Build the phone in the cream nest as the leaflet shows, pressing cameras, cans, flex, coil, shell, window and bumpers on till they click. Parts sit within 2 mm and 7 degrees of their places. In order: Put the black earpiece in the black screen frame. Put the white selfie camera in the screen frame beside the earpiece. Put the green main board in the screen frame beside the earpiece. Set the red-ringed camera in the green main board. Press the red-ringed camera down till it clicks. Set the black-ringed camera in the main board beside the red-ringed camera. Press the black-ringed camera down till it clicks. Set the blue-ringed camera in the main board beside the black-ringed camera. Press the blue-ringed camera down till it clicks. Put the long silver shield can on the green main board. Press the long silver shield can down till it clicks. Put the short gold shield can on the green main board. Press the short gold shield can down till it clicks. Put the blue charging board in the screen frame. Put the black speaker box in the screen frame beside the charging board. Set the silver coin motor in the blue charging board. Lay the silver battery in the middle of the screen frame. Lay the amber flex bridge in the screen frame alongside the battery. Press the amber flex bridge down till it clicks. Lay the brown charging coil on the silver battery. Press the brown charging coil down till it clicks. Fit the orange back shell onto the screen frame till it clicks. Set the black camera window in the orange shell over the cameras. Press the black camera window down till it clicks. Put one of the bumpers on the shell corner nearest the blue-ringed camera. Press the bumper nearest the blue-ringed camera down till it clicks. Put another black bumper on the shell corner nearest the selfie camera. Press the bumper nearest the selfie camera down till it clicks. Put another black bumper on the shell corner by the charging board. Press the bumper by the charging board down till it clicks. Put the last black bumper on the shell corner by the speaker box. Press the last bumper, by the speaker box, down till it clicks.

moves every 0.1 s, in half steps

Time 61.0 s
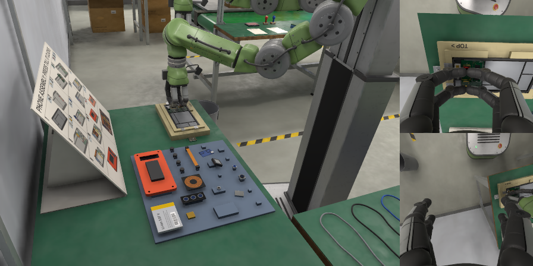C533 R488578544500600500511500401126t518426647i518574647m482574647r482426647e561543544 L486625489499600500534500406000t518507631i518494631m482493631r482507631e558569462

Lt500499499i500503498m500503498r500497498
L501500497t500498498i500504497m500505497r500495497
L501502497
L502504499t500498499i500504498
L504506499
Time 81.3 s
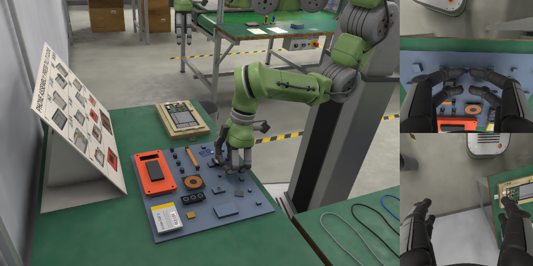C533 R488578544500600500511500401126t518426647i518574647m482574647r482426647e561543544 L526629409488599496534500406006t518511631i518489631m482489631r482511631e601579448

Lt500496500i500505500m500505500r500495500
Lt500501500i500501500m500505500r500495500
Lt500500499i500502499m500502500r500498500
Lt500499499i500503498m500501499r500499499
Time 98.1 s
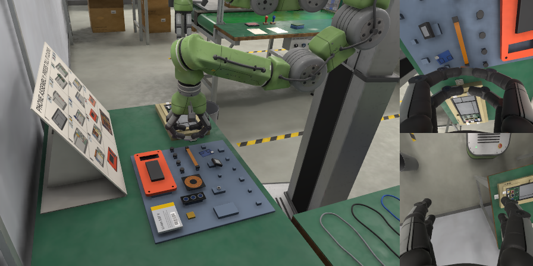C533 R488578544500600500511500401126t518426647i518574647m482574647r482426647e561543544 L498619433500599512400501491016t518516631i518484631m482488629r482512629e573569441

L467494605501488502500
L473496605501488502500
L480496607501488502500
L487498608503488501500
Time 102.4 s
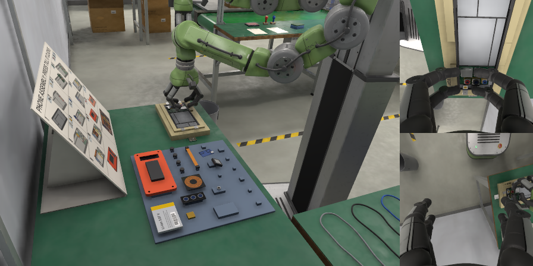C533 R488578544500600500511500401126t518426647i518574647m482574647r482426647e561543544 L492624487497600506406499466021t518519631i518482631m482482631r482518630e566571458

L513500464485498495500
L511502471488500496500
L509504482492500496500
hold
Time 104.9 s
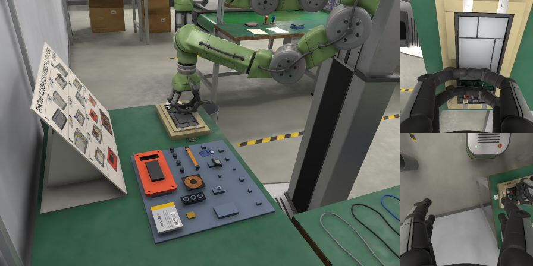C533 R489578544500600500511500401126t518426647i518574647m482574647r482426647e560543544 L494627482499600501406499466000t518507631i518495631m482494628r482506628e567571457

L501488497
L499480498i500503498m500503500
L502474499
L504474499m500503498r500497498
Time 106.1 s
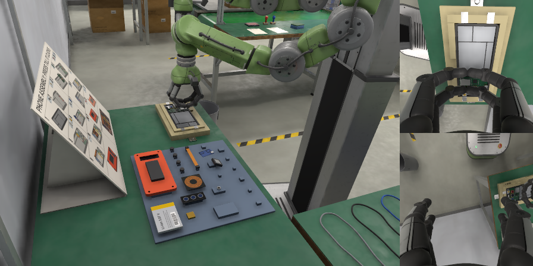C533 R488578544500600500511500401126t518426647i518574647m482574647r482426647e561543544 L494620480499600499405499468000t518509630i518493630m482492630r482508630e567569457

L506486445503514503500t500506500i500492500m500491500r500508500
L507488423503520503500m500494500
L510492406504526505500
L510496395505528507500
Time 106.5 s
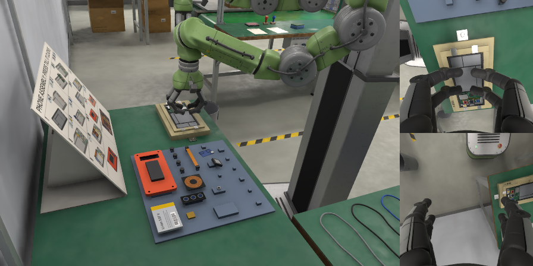C533 R488578544500600500511500401126t518426647i518574647m482574647r482426647e561543544 L495618466497600502402497480012t518514630i518486630m482485630r482515630e572570451

L509496391506530506500r500499500
L508496389506530506500t500499500m500501500
L508500389505530507500
L508502389504530505500i500501500
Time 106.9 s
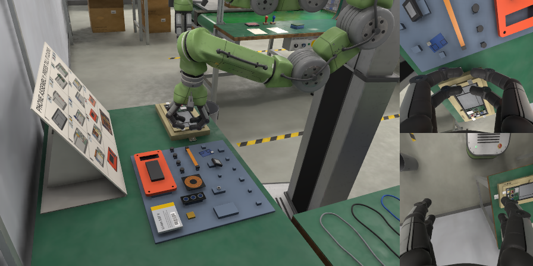C533 R488578544500600500511500401126t518426647i518574647m482574647r482426647e561543544 L497618443493599509400493502012t518514630i518486630m482486630r482514630e576570444

L509502391506530504500
L508502389506530504500
L508504389506530504500
L509504391508530504500
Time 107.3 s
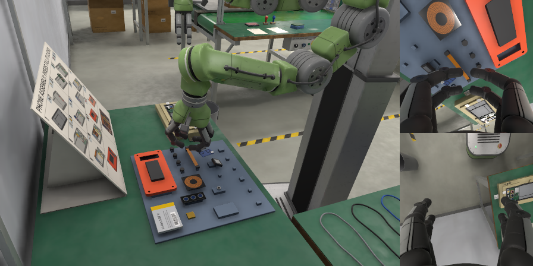C533 R488578544500600500511500401126t518426647i518574647m482574647r482426647e561543544 L498619417493598516404489525011t518514630i518487630m482486630r482514630e574569437

L509504391508530504500
L508506389505530502500
L508508389505530502500
L508510396507530502500
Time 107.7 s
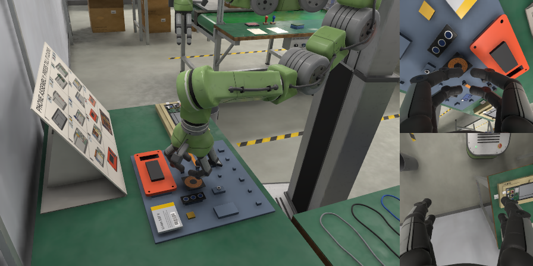C533 R488578544500600500511500401126t518426647i518574647m482574647r482426647e561543544 L500621395495597524412485544011t518514630i518487630m482486630r482514630e567564426

L506510403507528502500
L506510415504524501500
L505510430503518501500
L506512449501514502500
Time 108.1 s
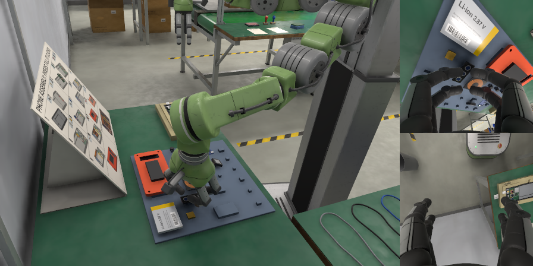C533 R488578544500600500511500401126t518426647i518574647m482574647r482426647e561543544 L501623378499596529420482557011t518514630i518487630m482486630r482514630e560557412

L504512469501508502500
L503508484500504500500
L502502495
hold
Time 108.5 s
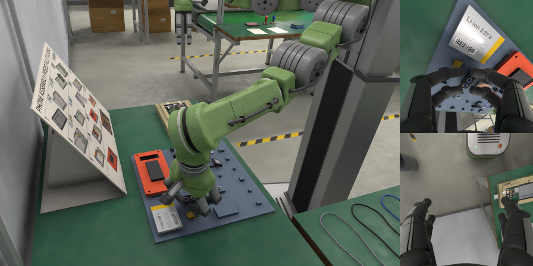C533 R488578544500600500511500401126t518426647i518574647m482574647r482426647e561543544 L502625374500596530422481560011t518514630i518487630m482486630r482514630e558555408

hold
hold
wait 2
L499498504
hold
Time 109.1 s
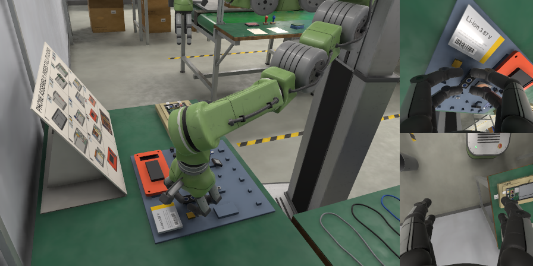C533 R488578544500600500511500401126t518426647i518574647m482574647r482426647e561543544 L501625375500596529422482559011t518514630i518487630m482486630r482514630e558555409

L501498504
hold
hold
L503506501
L503516501
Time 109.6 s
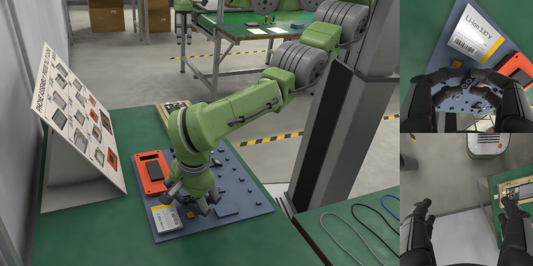C533 R488578544500600500511500401126t518426647i518574647m482574647r482426647e561543544 L501626375500596529422482559011t518514630i518487630m482486630r482514630e558555409

L503518501
L501514502
L501510502
L503508501
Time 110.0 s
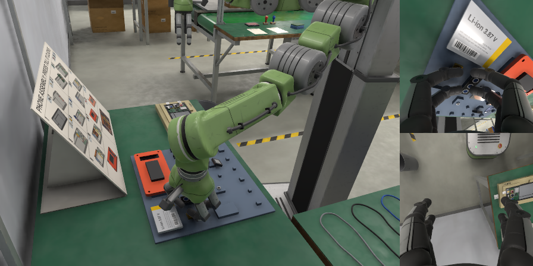C533 R488578544500600500511500401126t518426647i518574647m482574647r482426647e561543544 L501629375500596529422482559010t518514630i518487630m482486630r482514630e557556408

L506504498
L509502495i500499501
L510502492i500498502
L512500492i500497502
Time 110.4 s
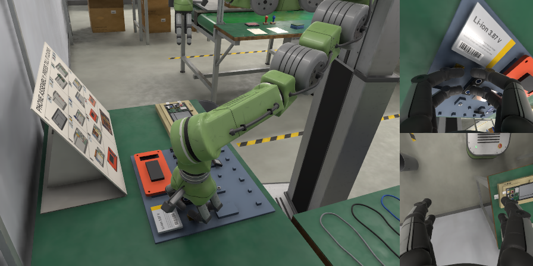C533 R488578544500600500511500401126t518426647i518574647m482574647r482426647e561543544 L502630373500596529422482560009t518513630i518489629m482486630r482514630e558556408

L512500492i500496503
L512500492
L510500492
L511500494i500495503
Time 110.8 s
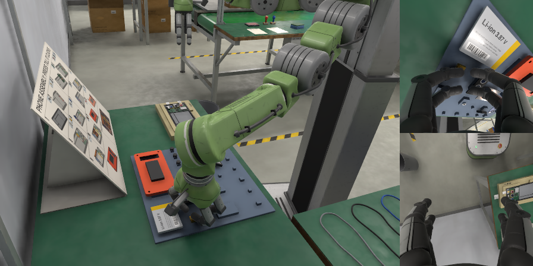C533 R488578544500600500511500401126t518426647i518574647m482574647r482426647e561543544 L504630371500596529422482560009t518513630i518488629m482486630r482514630e558556407

Li500495503
Li500495503
L503496501
L503490501i500495504
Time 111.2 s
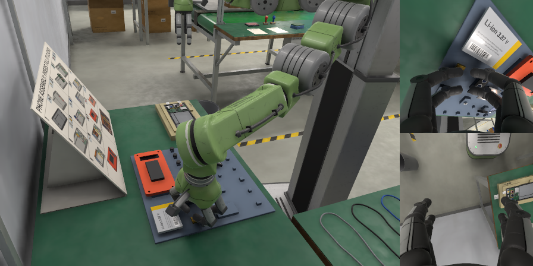C533 R488578544500600500511500401126t518426647i518574647m482574647r482426647e561543544 L505629371500596529422482560011t518513630i518487630m482486630r482514630e559556407

L503486501i500495503
L503484501i500498501
L503488501i500502498
Li500503497
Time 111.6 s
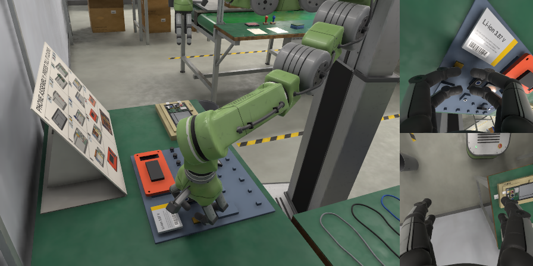C533 R488578544500600500511500401126t518426647i518574647m482574647r482426647e561543544 L505627371500596529422482559014t518513630i518484632m482486630r482514630e559555407

L501496502i500503498
hold
hold
hold
L506496498496512499500t500503500i500498500m500498500r500502500
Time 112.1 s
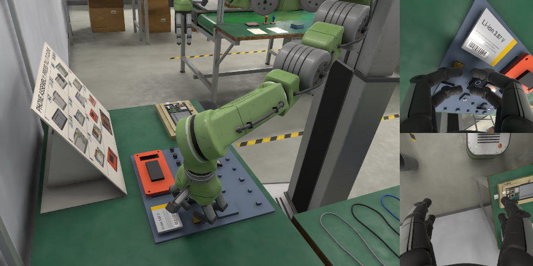C533 R488578544500600500511500401126t518426647i518574647m482574647r482426647e561543544 L505627371500596529422482560012t518514630i518486631m482486630r482514630e559555407

L509494495491522499500
L509494495489530498500
L509498495486530496500
L509500495487530498500
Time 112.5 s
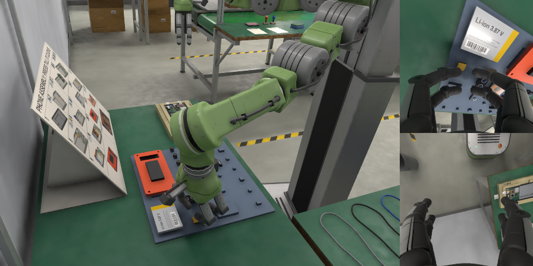C533 R488578544500600500511500401126t518426647i518574647m482574647r482426647e561543544 L507627369507598520436489576016t518516630i518484631m482484630r482516630e558555409

L511502494487530498500
L511500494487532498500
L511502494487532500500
L510504492487528500500
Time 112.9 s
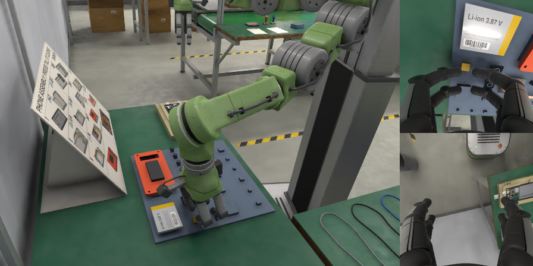C533 R488578544500600500511500401126t518426647i518574647m482574647r482426647e561543544 L508627367510599509455496589016t518516630i518484631m482484630r482516630e559556412

L509506495489524500500
L506504498494514500500
hold
hold
hold
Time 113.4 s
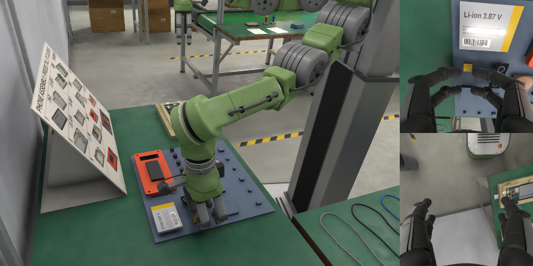C533 R488578544500600500511500401126t518426647i518574647m482574647r482426647e561543544 L509628366511599505462500593016t518516630i518484631m482484630r482516630e561557414

L501504504500502500500
L499510504500504500500
L499510504500504500500
L501508502
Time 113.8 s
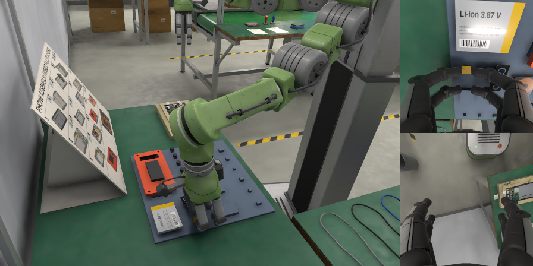C533 R488578544500600500511500401126t518426647i518574647m482574647r482426647e561543544 L509630367511599504464500593016t518516630i518484631m482484630r482516630e560557414

L503504501
L503502501
hold
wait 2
Lt500494500i500505500m500505500r500495500
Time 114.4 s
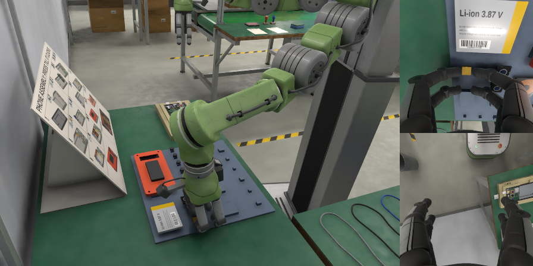C533 R488578544500600500511500401126t518426647i518574647m482574647r482426647e561543544 L509631367511599504464500593016t518516630i518484631m482484630r482516630e560558414

hold
Lt500498500i500502500m500502500r500498500
Lt500499499i500503498m500502499r500498499
hold
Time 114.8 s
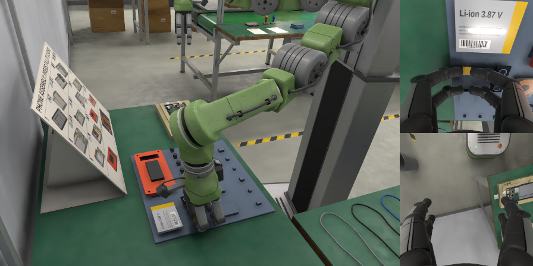C533 R488578544500600500511500401126t518426647i518574647m482574647r482426647e561543544 L509631367511599504464500593010t518513631i518487631m482488630r482512630e560558414

Lt500498499i500504498m500502499r500498499
hold
Lt500497499
hold
